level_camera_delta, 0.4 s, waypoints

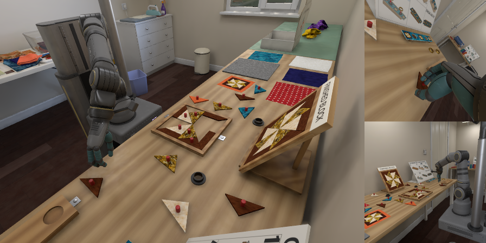R -235 393 359, 0 100 0, -28 0 -96, 24, tips 13 21 104, 18 58 106, 3 57 105. Base. Camera 462, -3 60 80, 100 5 0

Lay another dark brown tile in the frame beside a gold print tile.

R455527460499520500500t500500500i500500500m500500500
